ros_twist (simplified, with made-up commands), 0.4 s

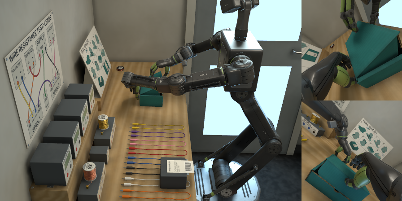R 451 -105 141, 36 3 -93, 93 11 36, 43, tips 16 18 124, 21 76 126, 4 76 126, -13 77 122, -27 79 109. L 567 -56 47, -11 -13 -99, 5 99 -14, 34, tips 15 -22 124, 21 -71 125, 4 -72 125, -13 -72 122, -28 -74 109. Base. Camera 449 1630 1051, 2 -85 -53, -100 -2 0

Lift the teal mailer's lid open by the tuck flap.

right_twist: {linear: {x: 0.038, y: -0.002, z: 0.067}, angular: {x: -0.01, y: 0.19, z: -0.02}}
right_gripper: {position: 0.028}
right_thumb: {thumb_x: 0.000, thumb_y: 0.000, thumb_z: 0.000}
right_index: {index_x: 0.000, index_y: 0.000, index_z: 0.000}
right_middle: {middle_x: 0.000, middle_y: 0.000, middle_z: 0.000}
right_ring: {ring_x: 0.000, ring_y: 0.000, ring_z: 0.000}
right_little: {little_x: 0.000, little_y: 0.000, little_z: 0.000}
left_twist: {linear: {x: 0.000, y: 0.000, z: 0.000}, angular: {x: 0.00, y: 0.00, z: 0.00}}
left_gripper: {position: 0.034}
left_thumb: {thumb_x: 0.000, thumb_y: 0.000, thumb_z: 0.000}
left_index: {index_x: -0.001, index_y: -0.002, index_z: -0.003}
left_middle: {middle_x: 0.000, middle_y: 0.000, middle_z: 0.000}
left_ring: {ring_x: 0.000, ring_y: 0.000, ring_z: 0.000}
left_little: {little_x: 0.000, little_y: 0.000, little_z: 0.000}
cmd_vel: {linear: {x: 0.000, y: 0.000}, angular: {z: 0.000}}
